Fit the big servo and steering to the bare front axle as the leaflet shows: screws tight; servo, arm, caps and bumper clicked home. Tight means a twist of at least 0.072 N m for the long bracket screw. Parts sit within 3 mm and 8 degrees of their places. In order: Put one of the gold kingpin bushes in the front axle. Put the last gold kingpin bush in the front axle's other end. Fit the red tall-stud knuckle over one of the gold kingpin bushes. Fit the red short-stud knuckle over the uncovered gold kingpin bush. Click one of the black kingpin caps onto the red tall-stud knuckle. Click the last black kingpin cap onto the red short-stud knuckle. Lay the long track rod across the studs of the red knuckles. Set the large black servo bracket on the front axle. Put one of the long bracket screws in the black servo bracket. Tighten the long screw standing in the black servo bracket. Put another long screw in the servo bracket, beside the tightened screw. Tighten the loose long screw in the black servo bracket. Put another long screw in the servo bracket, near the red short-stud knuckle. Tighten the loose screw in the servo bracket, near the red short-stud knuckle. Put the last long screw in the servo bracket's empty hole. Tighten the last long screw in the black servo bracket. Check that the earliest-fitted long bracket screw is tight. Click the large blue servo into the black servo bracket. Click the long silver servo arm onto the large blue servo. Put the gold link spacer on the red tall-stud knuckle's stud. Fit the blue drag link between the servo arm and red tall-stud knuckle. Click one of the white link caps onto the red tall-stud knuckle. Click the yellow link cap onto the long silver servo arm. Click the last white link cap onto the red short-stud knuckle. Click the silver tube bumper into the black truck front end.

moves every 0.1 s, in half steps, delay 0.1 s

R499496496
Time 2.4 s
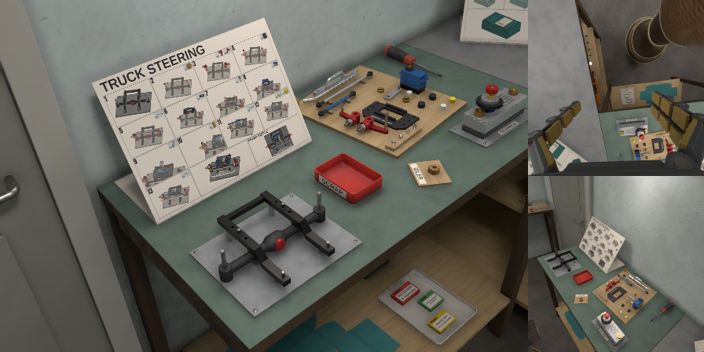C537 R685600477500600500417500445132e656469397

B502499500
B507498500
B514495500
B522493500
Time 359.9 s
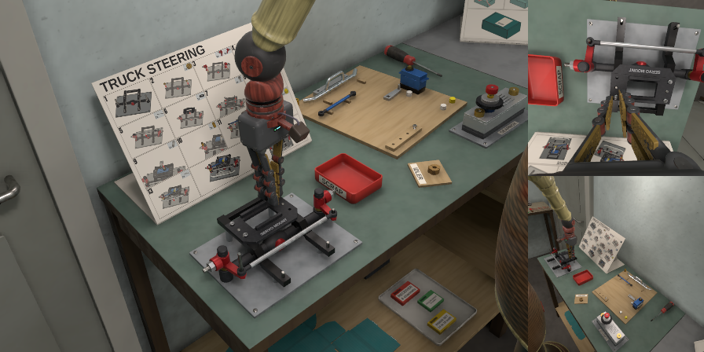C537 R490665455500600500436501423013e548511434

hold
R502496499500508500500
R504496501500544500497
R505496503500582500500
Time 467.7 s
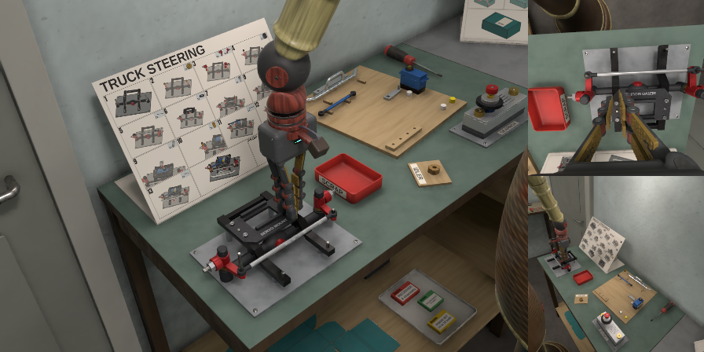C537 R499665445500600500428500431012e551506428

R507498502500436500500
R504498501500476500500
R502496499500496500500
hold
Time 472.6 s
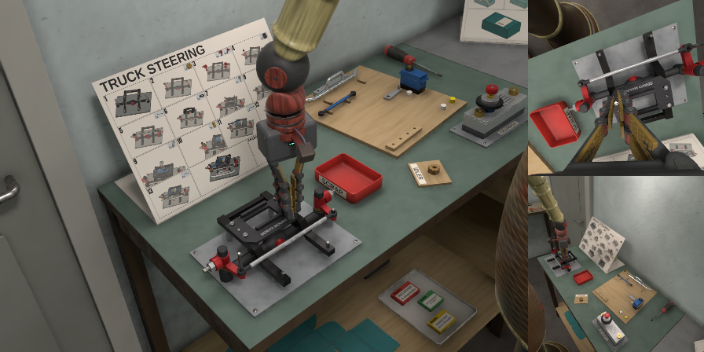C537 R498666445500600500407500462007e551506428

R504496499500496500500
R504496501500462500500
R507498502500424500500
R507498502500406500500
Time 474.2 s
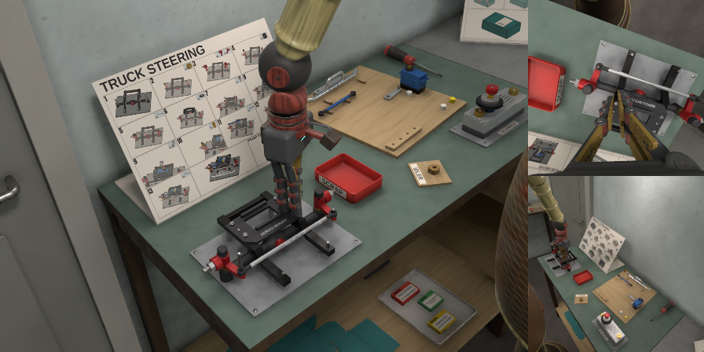C537 R499666445500600500447500415008e551506429

hold
hold
hold
hold
R502496499500510500500
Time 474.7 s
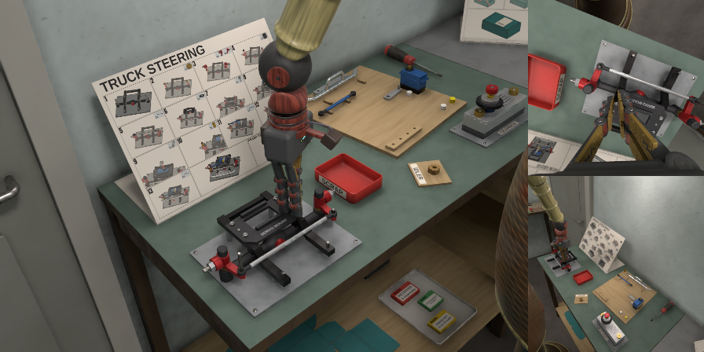C537 R499666445500600500451500413007e551506429

R500496500498518501500
R500496500498524501500
R500496500501524502500
R502496499503524501500
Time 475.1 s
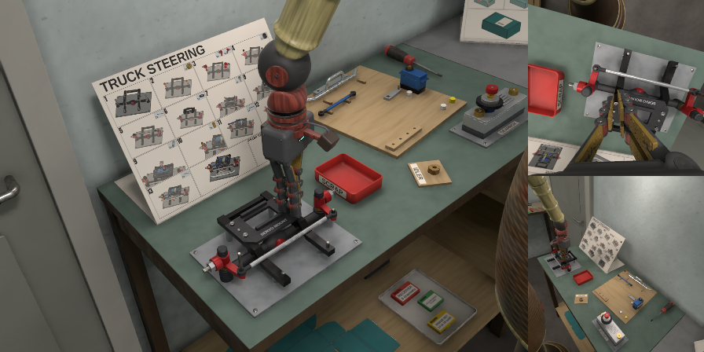C537 R499666445500600499440500420007e551506429

R502496499500524500500
R502496499
R502496499500506500500
hold
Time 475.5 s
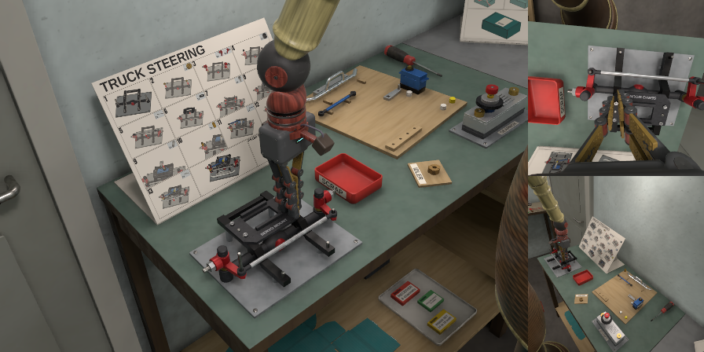C537 R499666445500600499430500428007e551506429

hold
R502496499501500502510
R502496499501500502506
hold
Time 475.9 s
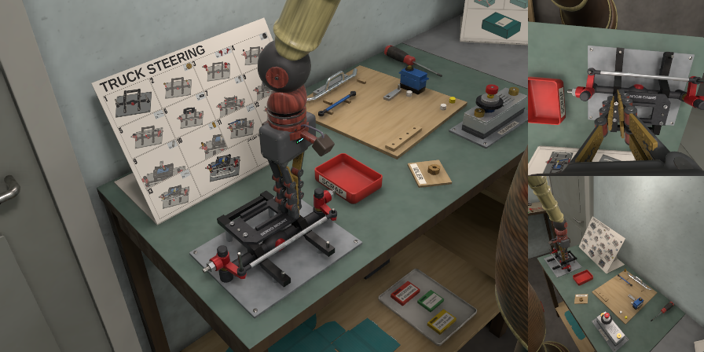C537 R499666445500600500430500429007e551506429

hold
hold
hold
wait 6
R504484499
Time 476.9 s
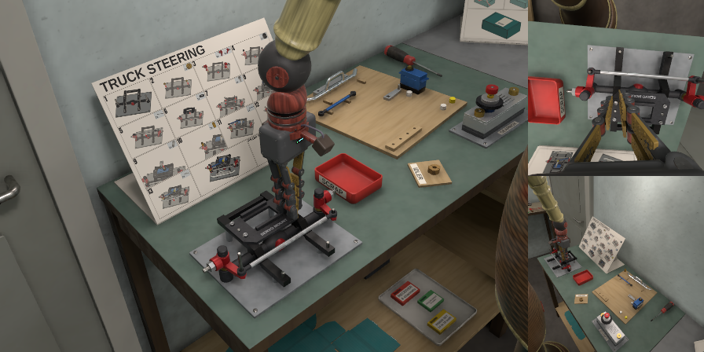C537 R499665445499600500430500429013e551506429

R502472499
R491466499
R479470494
R453480490500502500500
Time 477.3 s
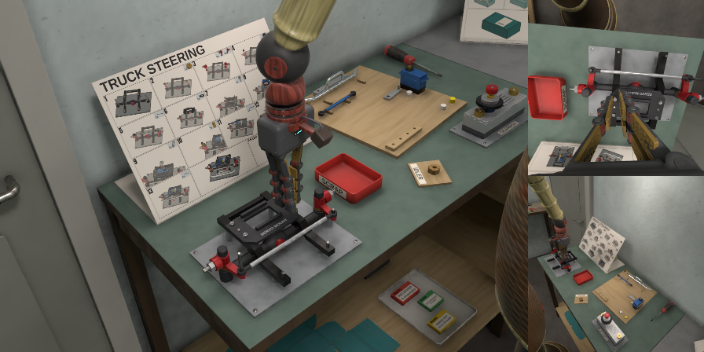C537 R498661445499600500430500429013e553504428

R430492484499504498500
R414498481500504500500
R412498480500504500500
R428496483
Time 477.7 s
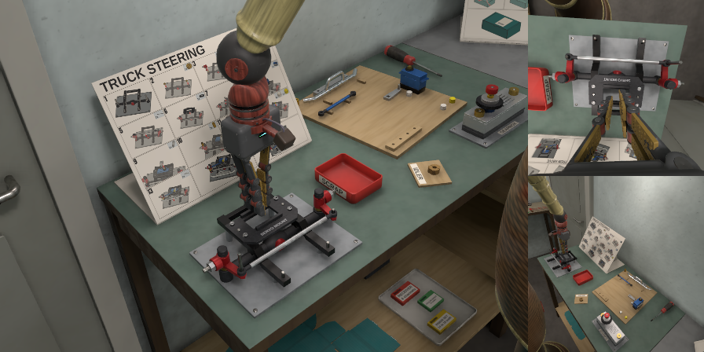C537 R482660441500600500428500430013e547507425

R446496488499504503500
R466502492
R484508495
R493508498
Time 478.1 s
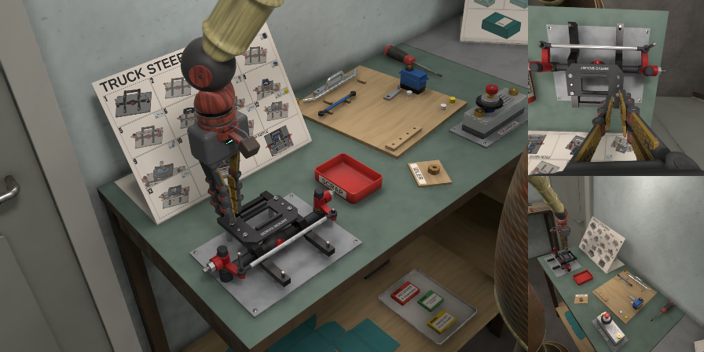C537 R471660439500600500427500432013e541513424

R498506501
R502502499
R504500499
hold
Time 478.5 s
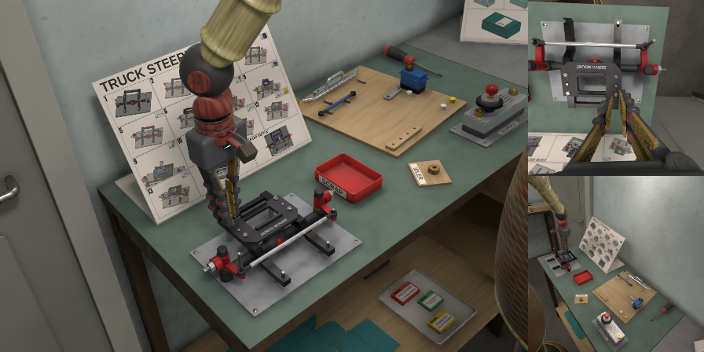C537 R470662439500600500427500432013e540515424

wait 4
R504500501
R504504501502500499500
R504508499
R502508499
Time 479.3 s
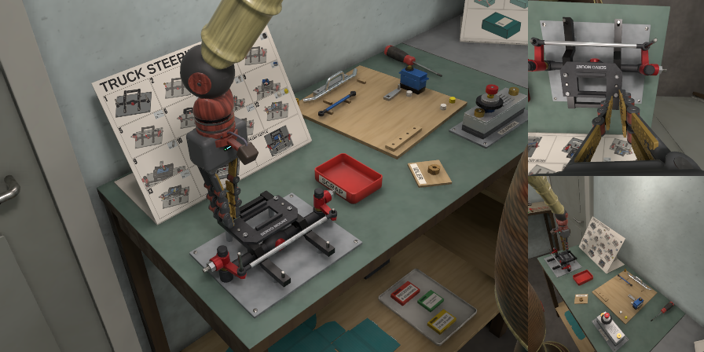C537 R470663439500600500427500432013e540516424

R502506499
R504502499500496500500
R503498497500474500500
R501496497500452500487
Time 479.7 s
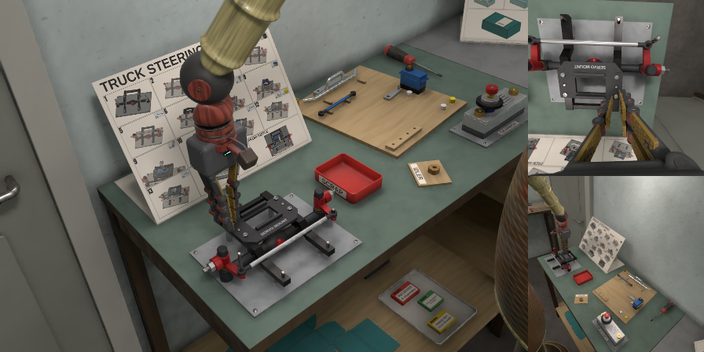C537 R470665439500600500427500431013e539517424

R501498497500462500500
hold
hold
hold
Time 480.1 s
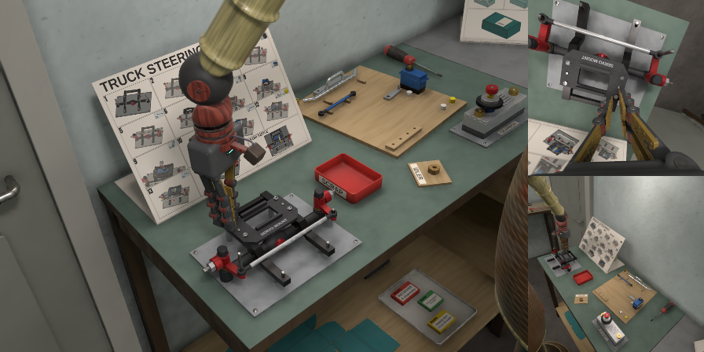C537 R470665439500600500445501416011e538517424

hold
hold
hold
hold
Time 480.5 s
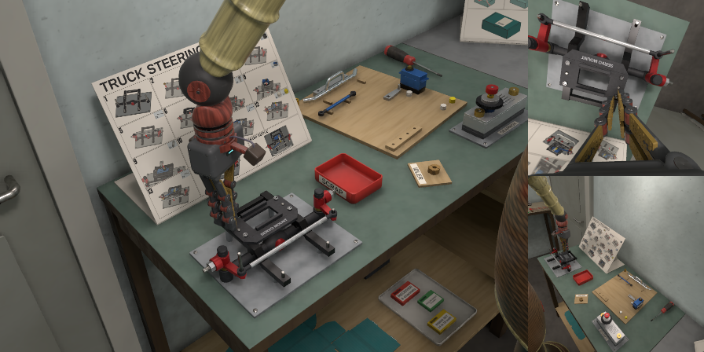C537 R470665439500600500445501416007e538517424

hold
R504496501501510502500
R504496501501518502500
R504496501500522500500
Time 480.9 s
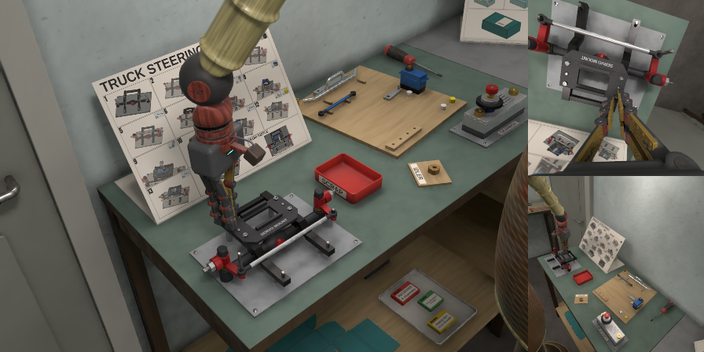C537 R470665439500600500443500418007e539517424

R504496501500524500500
R504496501500526500500
R504496501500524500500
R504496501500518500500
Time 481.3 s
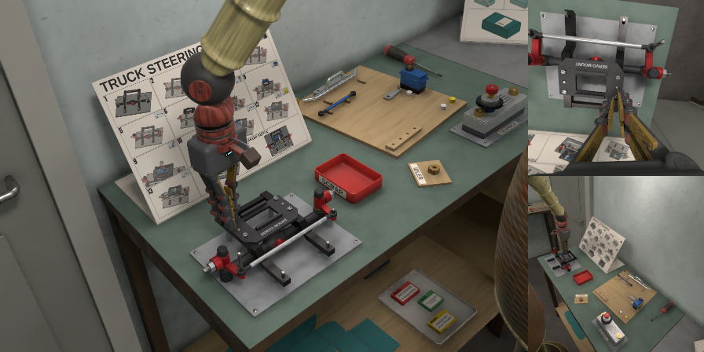C537 R470665439500600500430500429007e539517424

R504496501500512500500
R504496501500508500500
R504496501500508500500
R504496501500508500500
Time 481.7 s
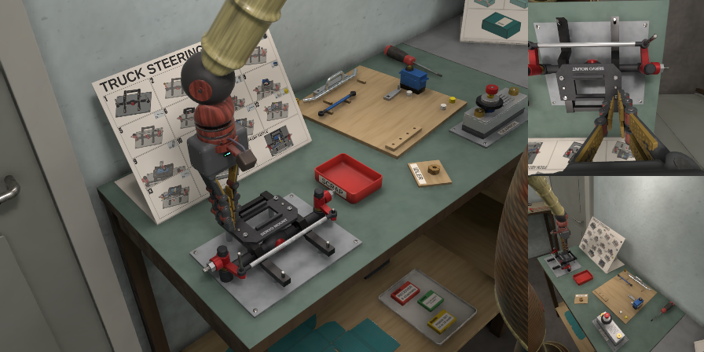C537 R470665439500600500423500436007e539517424

R504496501500508500500
R504496501500508500500
R504496501500508500500
R504496501500508500500
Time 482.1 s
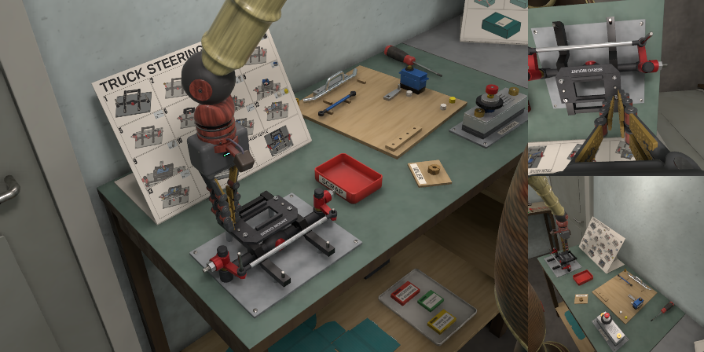C537 R470665439500600500420500440007e539517424

R503496501500508500500
R503496501502508499500
R503496501502510499500
R504496501501508502500
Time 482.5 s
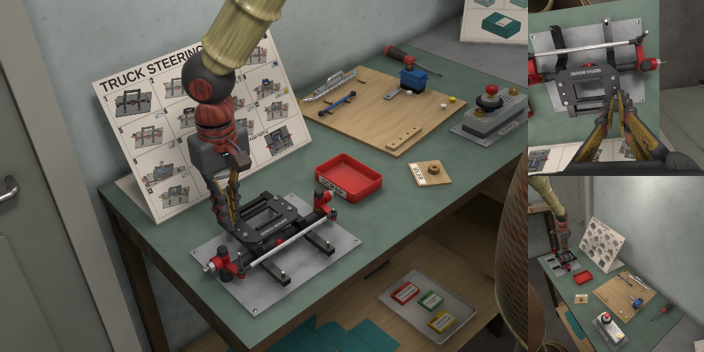C537 R470665439500600500416500446007e539517424

R504496501501508502500
R504496501500508500500
R503496501500508500500
R504496501500508500500
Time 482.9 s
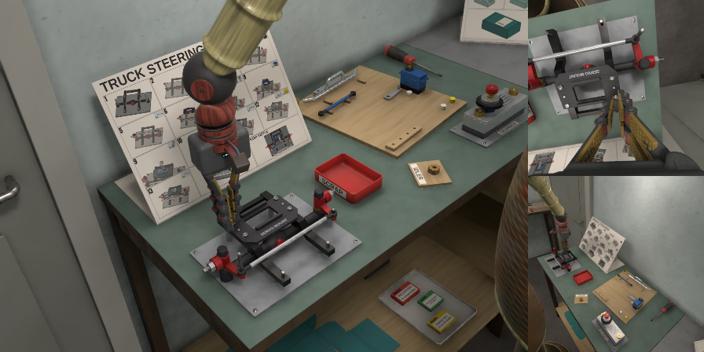C537 R470665439500600500413500450007e539517424

R504496501502510499500
R504496501502516499500
R504496501500520500500
R504496501500514500500
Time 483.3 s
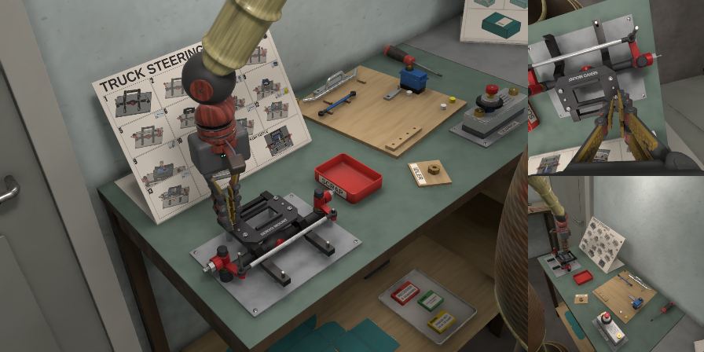C537 R471665439500600500410500457007e539517424

hold
hold
R503496501500500500510
R503496501500500500506
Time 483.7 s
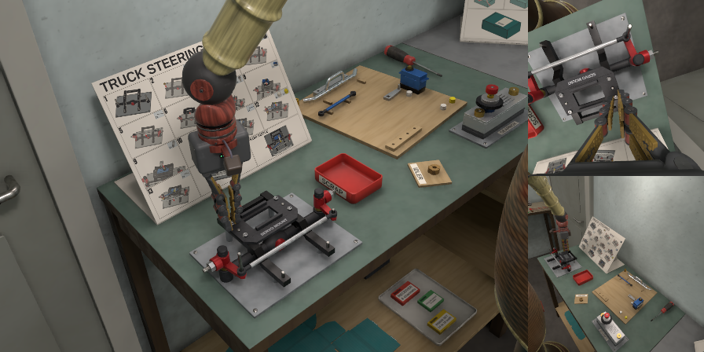C537 R471665439500600500407500463007e539517424

hold
hold
hold
hold
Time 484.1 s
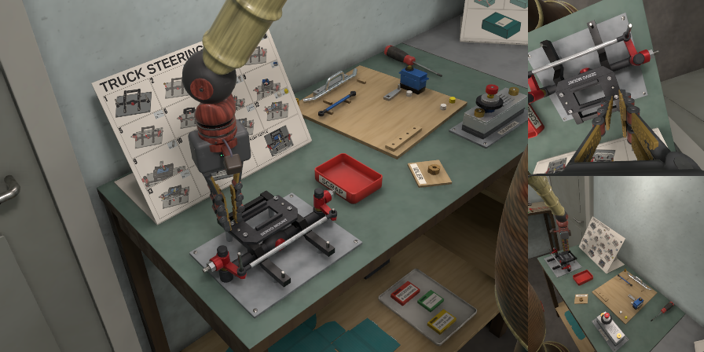C537 R471665440500600500407500463013e539517424

hold
R504496499
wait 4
R504482499
R504466501
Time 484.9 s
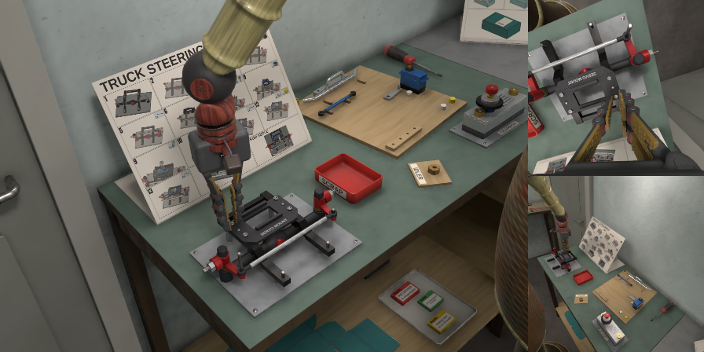C537 R471665440500600500407500463013e539517424

R509440508
R520426517500498500529
R535424539
R553440561500496500500
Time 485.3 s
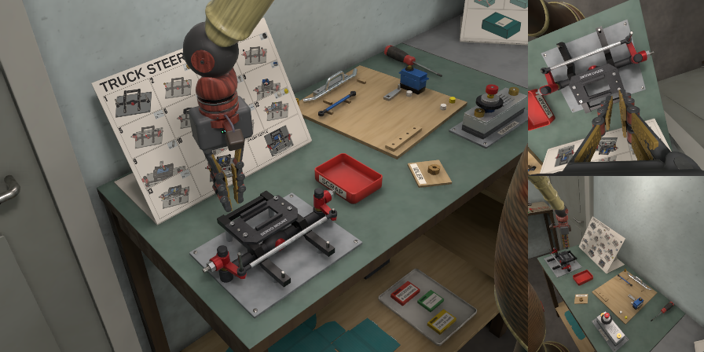C537 R473653442499600500408499462013e544509424

R566462576500494500500
R570480583499494498500
R573492586499494498500
R573496586501494497500
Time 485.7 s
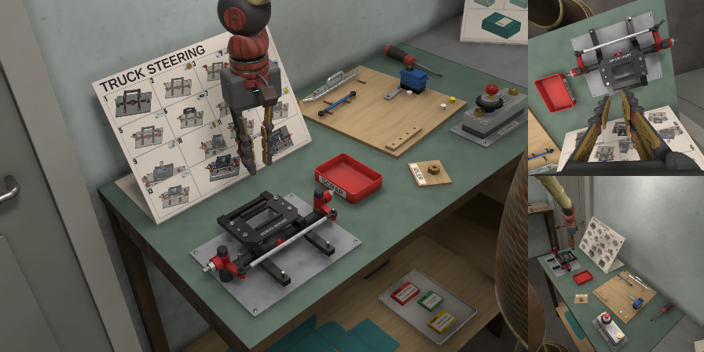C537 R487646459499600499409499459027e553501432

R575498585502494499500
R575496585502494499500
R578496587502494499500
R576496587502492499500
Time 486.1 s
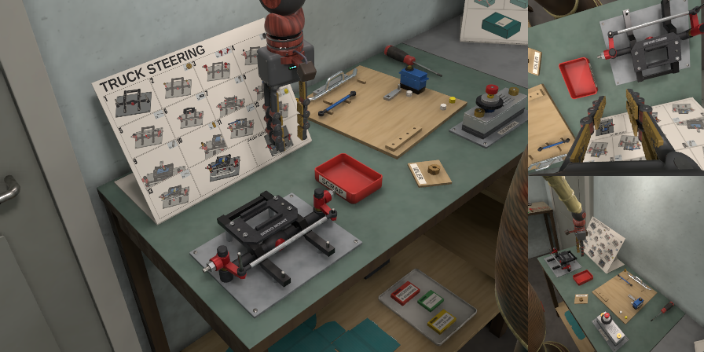C537 R504646479499600500411499454042e563497443

R576498587
R575498585499494498500
R575498585499494498500
R574496588502494499500
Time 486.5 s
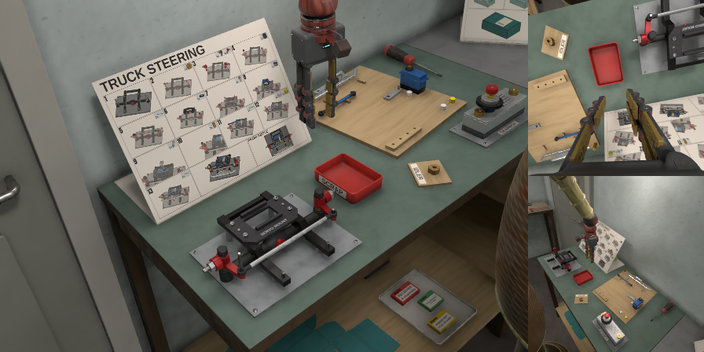C537 R518646495499600499413499450042e569497451

R575496585502494499500
R575496585502494499500
R575498585502494499500
R573498586502494499500
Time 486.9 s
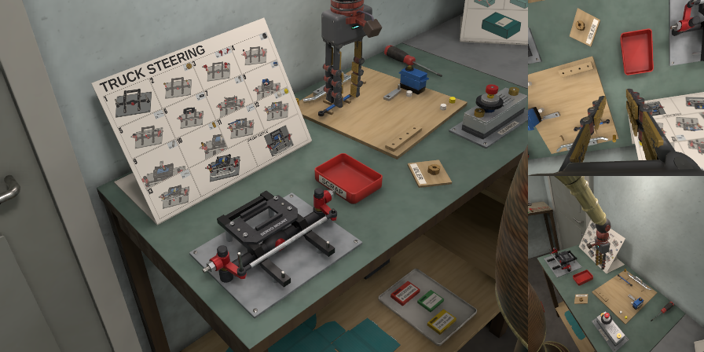C537 R533646514499600499415499447042e578497461

R574498588502494499500
R574496588502494499500
R575496585502494499500
R573496586502494499500
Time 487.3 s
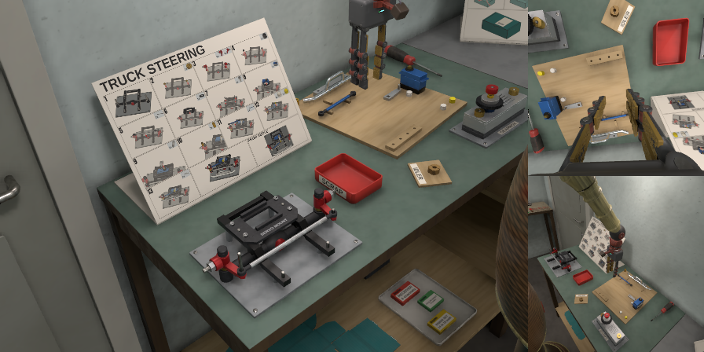C537 R551646535499600499418499442042e588500472

R575498585502494499500
R575498585501494497500
R574496588502494499500
R573498586502494499500
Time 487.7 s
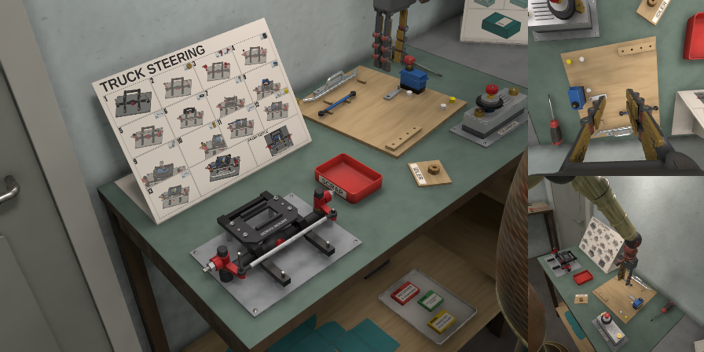C537 R564646551500600499421499439042e594504480

R572498582502494499500
R566502576502494499500
R553510561502494499500
R539520544
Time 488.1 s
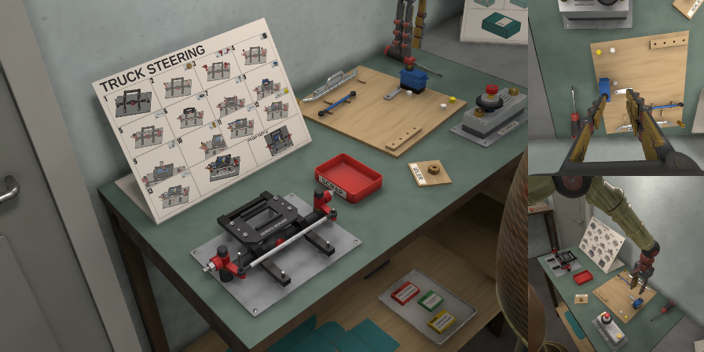C537 R579647568499600499424499436042e602510489

R522524522
R506522506
R499514496
R498508494
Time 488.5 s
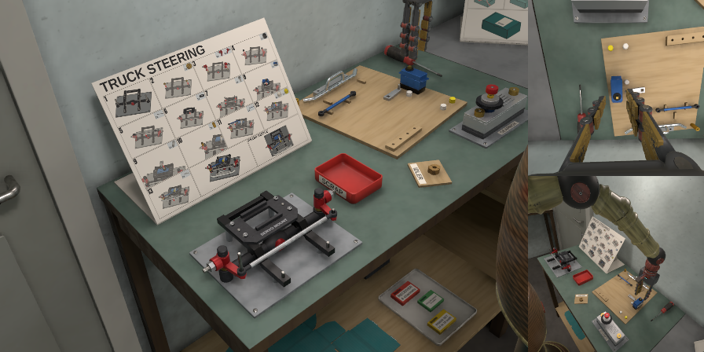C537 R583653573499600500424499435042e604516494

R499502496
R499500498
hold
hold
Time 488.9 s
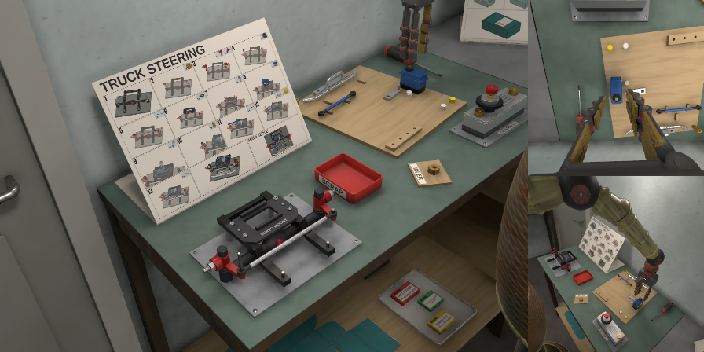C537 R583654573500600500424500435042e604517494

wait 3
R498496494
R496496495
R496496495
hold
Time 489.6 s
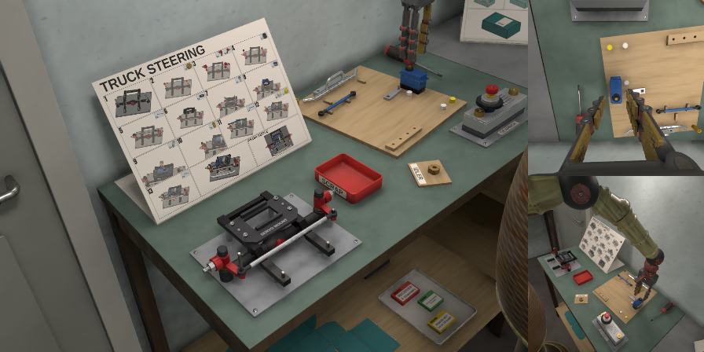C537 R583654573500600500424500435042e604517494

hold
R501508496
R501520496
R501534496
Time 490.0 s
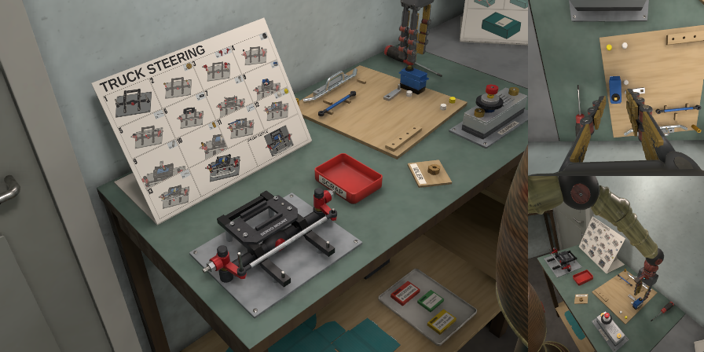C537 R583655573500600500424500435042e604517494

R501538497
R501534496
R501522496
R499510496
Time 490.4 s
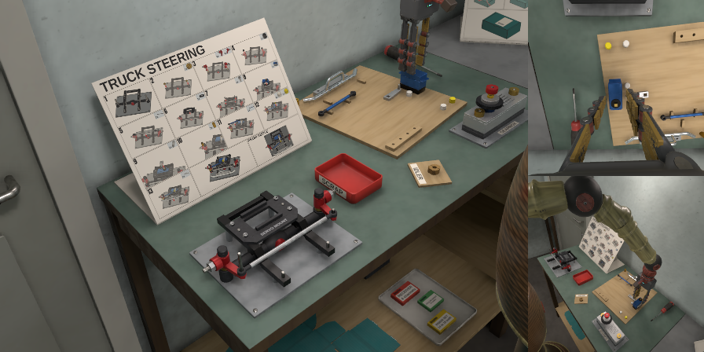C537 R583663572500600500424500435042e603522497

R501506496
hold
R499500498
R499498498500500500460
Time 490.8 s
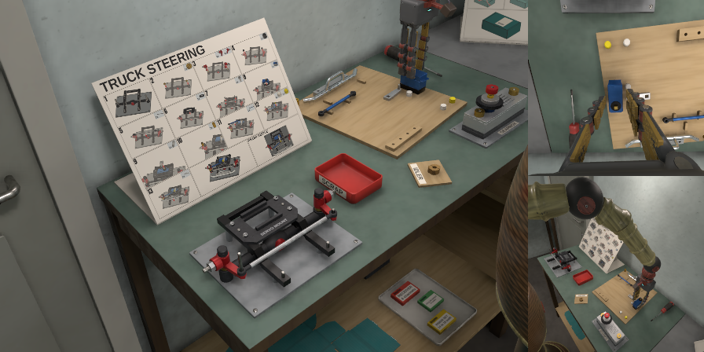C537 R583665572500600500424500435042e603524497

R499496496500500500460
R499494498500500500460
hold
hold
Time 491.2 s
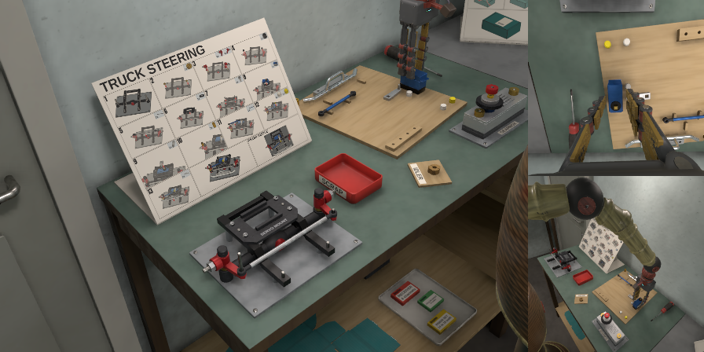C537 R583665573500600500424500435042e603524497

R501496496502500499460
hold
hold
hold
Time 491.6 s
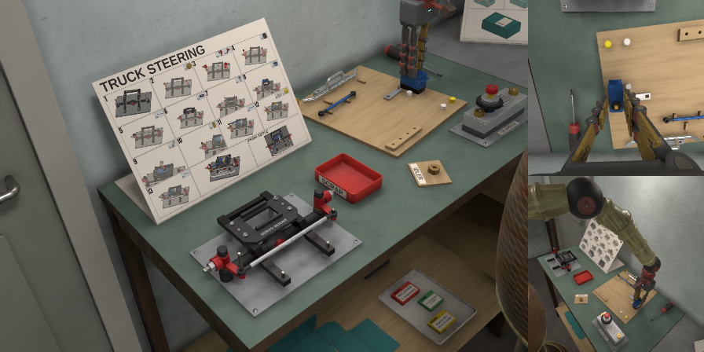C537 R583665572500600500424500435030e603524497

hold
hold
hold
R499484498
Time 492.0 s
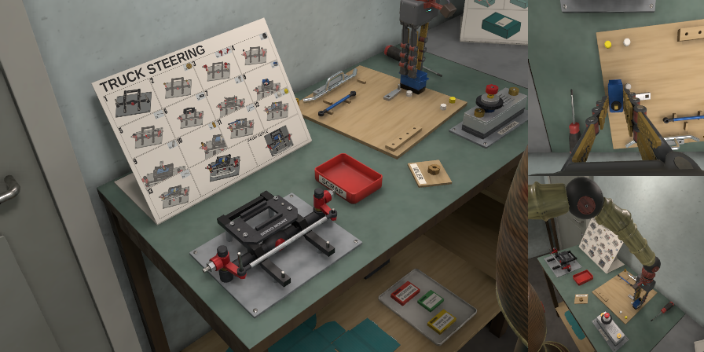C537 R583665572500600500424500435029e603524497

R499468498
R499438498
R500414494
R496396493
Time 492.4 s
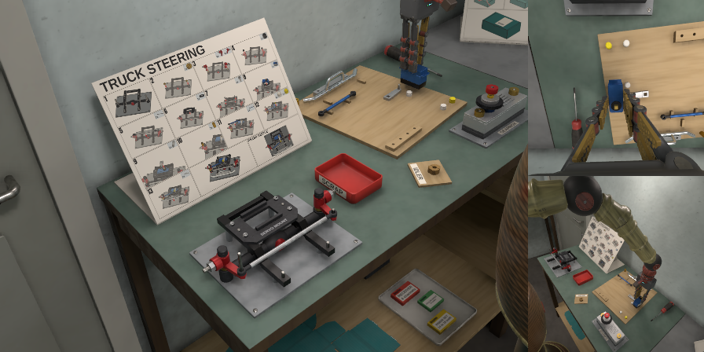C537 R583660572500600500424500435029e603520495

R489396485498504501500
R475412466498512501500
R460432446499520498500
R445458425499526498500
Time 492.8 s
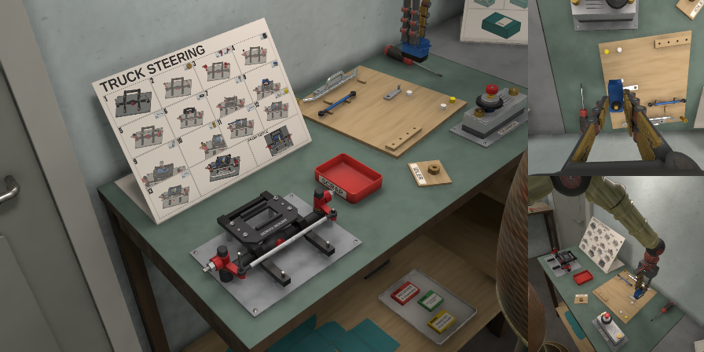C537 R580640569499600500422499438029e604507488

R435476414500528500500
R435490407498530501500
R436494409498532501500
R436496409498532501500
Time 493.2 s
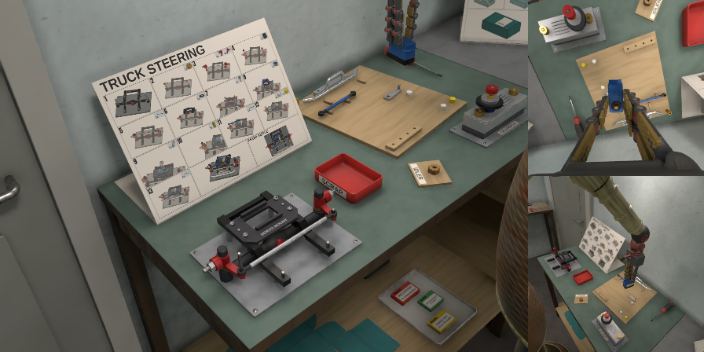C537 R568635552500600501411500455029e598498477

R436496409498532501500
R436494411498532501500
R438496410498532501500
R436496411500530500500
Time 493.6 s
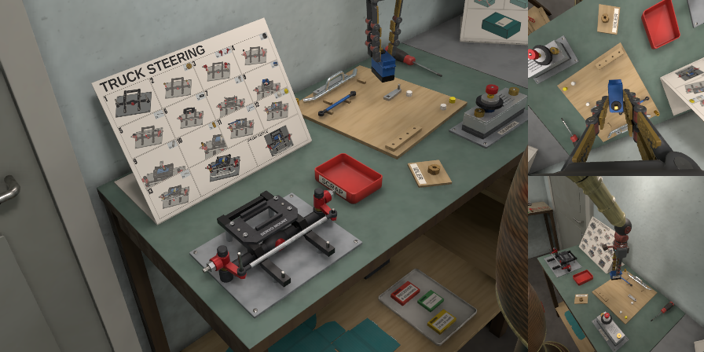C537 R554635534500600500403500477029e592493467

R436496409500530500500
R438496410499532503500
R439496412499532503500
R439494412498530501500
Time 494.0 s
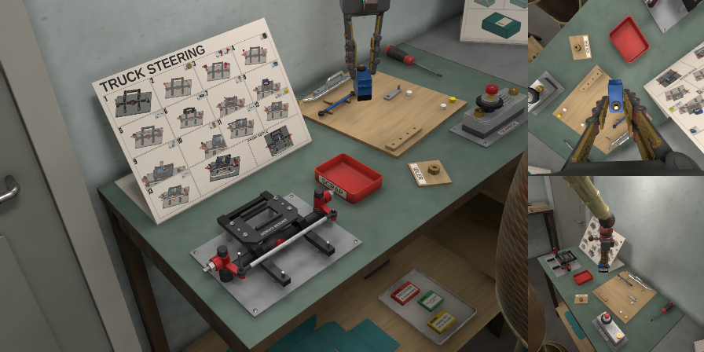C537 R539635515501600501400501500029e585490457

R438494410498530501500
R436496411499532503500
R437496413499532503500
R439496412498532501500
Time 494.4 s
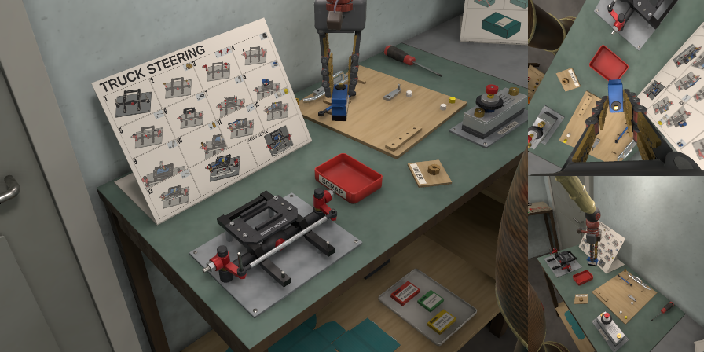C537 R525635496500600501403500523029e579488448

R439496412498532501500
R438496410498532501500
R436496411499530503500
R437496413501530502500
